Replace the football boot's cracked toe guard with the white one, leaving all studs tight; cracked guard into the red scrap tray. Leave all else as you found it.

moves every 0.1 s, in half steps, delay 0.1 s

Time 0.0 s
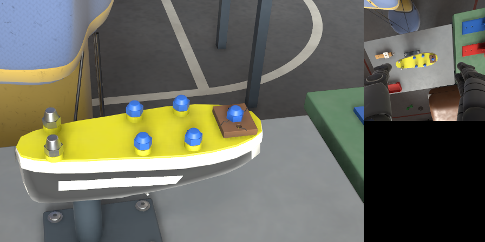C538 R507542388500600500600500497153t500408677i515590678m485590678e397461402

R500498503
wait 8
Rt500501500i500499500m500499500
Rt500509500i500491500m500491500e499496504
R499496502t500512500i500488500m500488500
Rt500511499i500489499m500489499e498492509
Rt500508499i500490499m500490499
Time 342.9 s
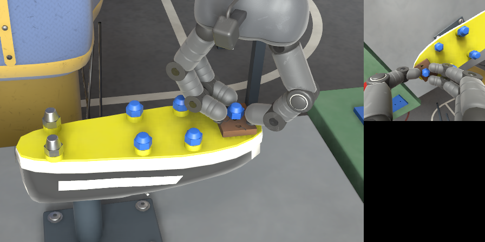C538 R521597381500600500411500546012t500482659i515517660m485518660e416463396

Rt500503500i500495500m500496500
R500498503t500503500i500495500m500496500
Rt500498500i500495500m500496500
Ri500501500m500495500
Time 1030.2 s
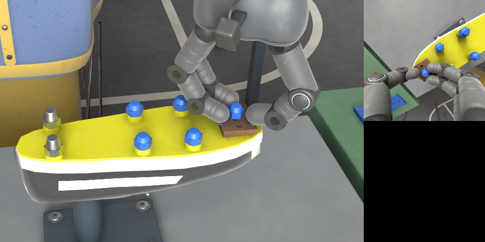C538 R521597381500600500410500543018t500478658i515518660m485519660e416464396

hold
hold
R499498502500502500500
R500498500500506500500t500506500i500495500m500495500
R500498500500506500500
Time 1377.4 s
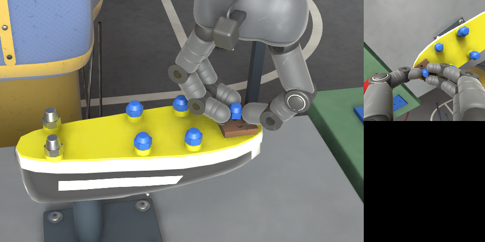C538 R520597381500600500411500545008t500482658i515512660m485512660e416464396

Ri500495500m500495500
Rt500501499i500500499m500499499
R502498501500498500500t500503499i500499498m500499498
R502500501499496502500t500505498i500498498m500497497
Ri500497498
R500498503500498500500t500501499i500500499m500500499
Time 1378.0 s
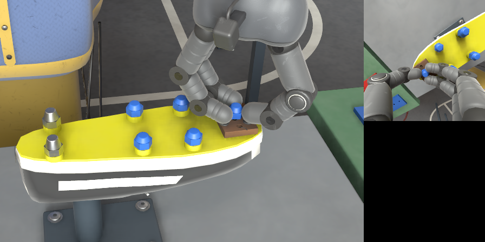C538 R520597381500600500410500543004t500484657i515510659m485511660e417463397

Rt500497500i500506500m500505500
Rt500494501i500510500m500509500
Ri500509501m500509501
hold
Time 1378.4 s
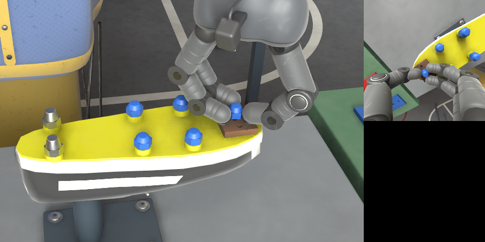C538 R521597381500600500410500543014t500480658i515517659m485517660e417463397

hold
Rm500501500
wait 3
R500496500500502500500
R500496500500504500500t500504500i500496500m500496500
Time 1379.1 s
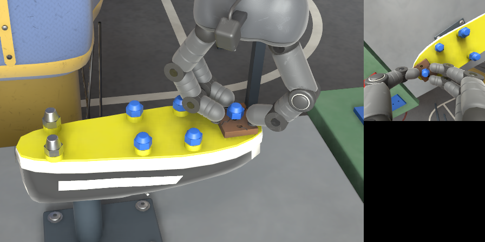C538 R520597381500600500410500543020t500478658i515520660m485521660e417463397

Rt500505500i500495500m500495500
Rt500505500i500495500m500495500
Rt500503500i500495500m500495500
Rt500503500i500495500m500495500
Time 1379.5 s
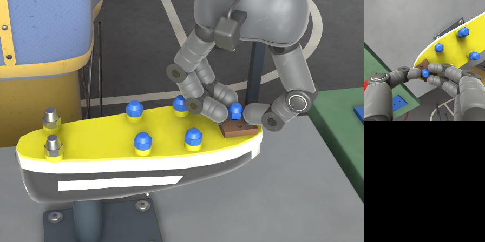C538 R521597380500600500410500544011t500483658i515516660m485516660e417464396

Rt500503500i500495500m500495500
Rt500499500i500495500m500494500
Ri500495500m500494499
Rt500500499i500500499m500499499
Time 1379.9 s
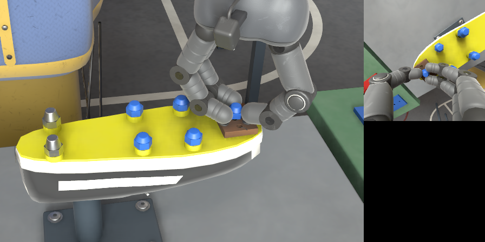C538 R520597381500600500410500544005t500483659i515510661m485511661e417464396

Rt500503499i500499499m500499498
R502498501500498500500t500505498i500498498m500497498
R502498501500496500500m500497498
Rt500500499i500499500m500499500
Rt500497500i500501500m500501500
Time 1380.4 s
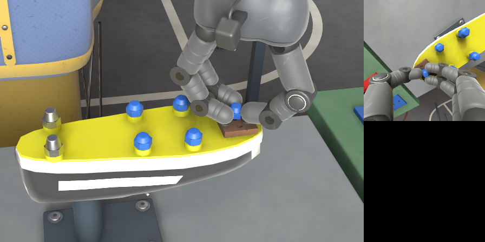C538 R521597381500600500410500543004t500485658i515510660m485512661e417463397

R499498502t500496500i500502500m500502500
Rt500495500i500504500m500503500
Rt500495500i500505500m500505500
Ri500509500m500509500
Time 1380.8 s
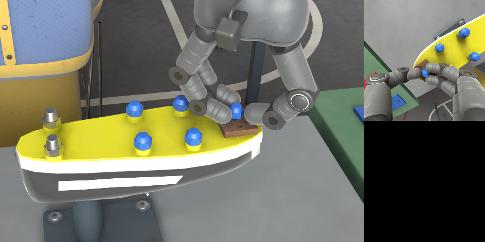C538 R521597380500600500410500543013t500479658i515514660m485515661e417463396

Ri500507500m500509499
Rm500504500
Rt500500501m500500499
Rm500498500
hold
R500498503500502500500
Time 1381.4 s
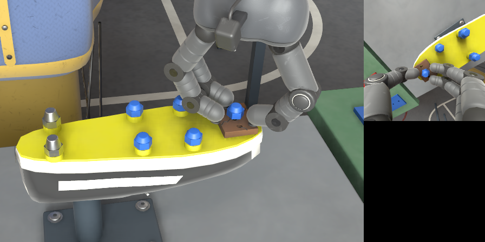C538 R520597380500600500410500543021t500478659i515521660m485521660e417463396

R500498503500504500500t500504500i500496500m500496500
Rt500505500i500495500m500495500
R500498503i500495500m500495500
Rt500504500i500495500m500495500
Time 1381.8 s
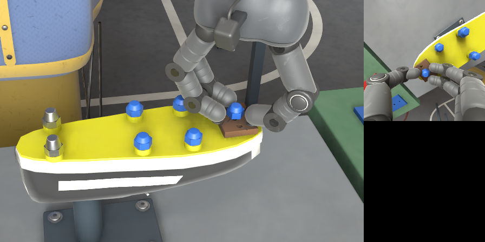C538 R521597380500600500410500544013t500482659i515517660m485517660e417464396

Rt500503500i500495500m500495500
Rt500503500i500495500m500495500
Rt500499500i500495500m500495500
Ri500499500m500494500
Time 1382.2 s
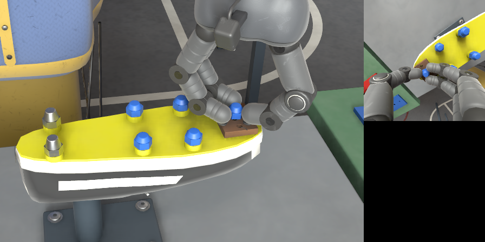C538 R521597381500600500410500544006t500484659i515512661m485512661e417464396

Rt500501499i500499499m500499499
Rt500504498i500498498m500499498
R502498501500498500500t500506497i500497498m500498497
R500498503500496500500t500503499m500498499
Rt500499500i500499500m500499500
